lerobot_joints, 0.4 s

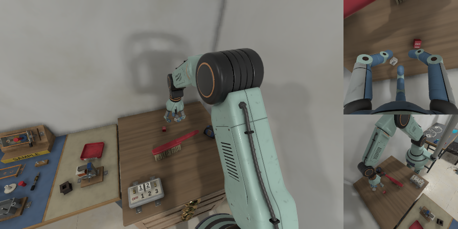R joints 1 35 88 2 49 -48, 573 -3 101, 7 2 -100, 69 73 6, 40, tips 0 -28 146, 24 14 146, -24 13 146. Torso joints 316. Base. Camera 46 184 672, 68 -23 -70, -31 -95 0
{"j1.pos": 0.7, "j2.pos": 34.7, "j3.pos": 87.8, "j4.pos": 1.5, "j5.pos": 49.1, "j6.pos": -48.3, "grip.pos": 28, "thumb_x.pos": 0.0, "thumb_y.pos": -28.5, "thumb_z.pos": 146.4, "index_x.pos": 24.2, "index_y.pos": 13.8, "index_z.pos": 146.4, "middle_x.pos": -24.2, "middle_y.pos": 13.5, "middle_z.pos": 146.4, "t1.pos": 315.8, "forward.pos": 0.0, "left.pos": 0.0, "turn_left.pos": 0.0}

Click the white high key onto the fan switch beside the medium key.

{"j1.pos": 3.9, "j2.pos": 46.9, "j3.pos": 70.7, "j4.pos": -0.5, "j5.pos": 54.0, "j6.pos": -41.5, "grip.pos": 29, "thumb_x.pos": 0.0, "thumb_y.pos": -28.7, "thumb_z.pos": 146.9, "index_x.pos": 24.0, "index_y.pos": 13.6, "index_z.pos": 146.1, "middle_x.pos": -24.5, "middle_y.pos": 13.5, "middle_z.pos": 146.5, "t1.pos": 315.8, "forward.pos": -0.2, "left.pos": 0.0, "turn_left.pos": 0.0}
